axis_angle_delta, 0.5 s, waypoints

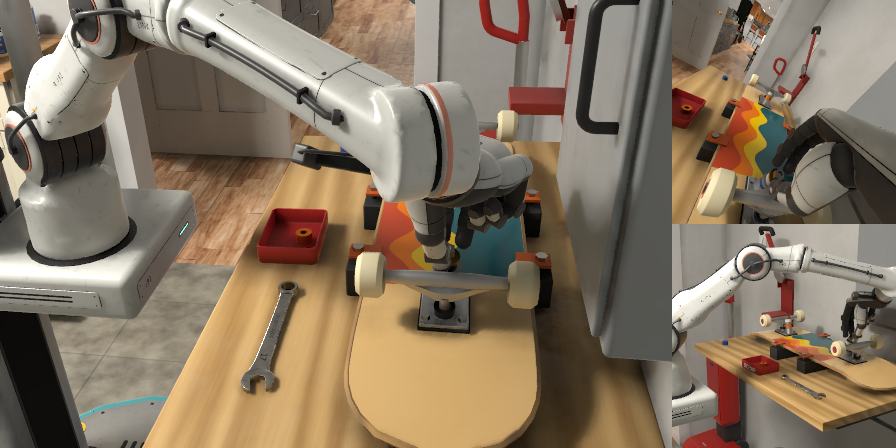R 643 -199 142, 2 27 -96, 28 92 26, 19, tips 21 47 176, 34 87 177, 9 87 178, -14 57 93, -30 56 83. Base. Camera 647 -902 573, -16 85 -50, 99 16 -4

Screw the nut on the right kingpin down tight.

position: 0.0 0.0 0.0; rotation: 0.08 0.24 -0.97 3.6; gripper: 1.3; thumb: 0.0 0.0 0.0; index: 0.0 -0.6 0.0; middle: 0.0 -0.7 0.0; ring: 0.0 0.0 0.1; little: 0.0 -0.1 0.1
base: 0.0 0.0 0.0
